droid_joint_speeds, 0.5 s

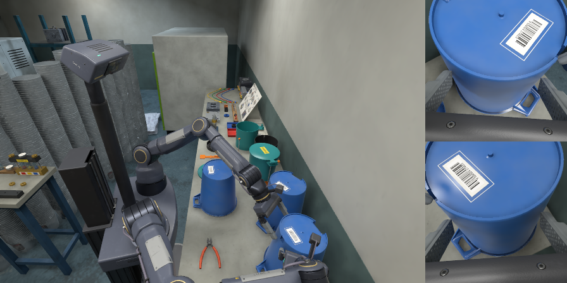R joints 69 60 83 66 138 -74 -65, 566 -425 210, 40 56 -73, 82 -57 1, 108. L joints -28 70 33 61 119 -35 21, 563 -297 213, 42 -54 -73, -80 -60 0, 107. Torso joints 586. Base. Camera 198 -721 908, 19 82 -54, 97 -23 0

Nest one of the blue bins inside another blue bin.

[0.10, -0.34, 0.18, 0.20, 0.14, 0.03, 0.41, 0.06, 0.13, -0.22, 0.35, -0.05, 0.21, -0.38, -0.45, 0.05, 0.000, 0.000, 0.000, 0.000]
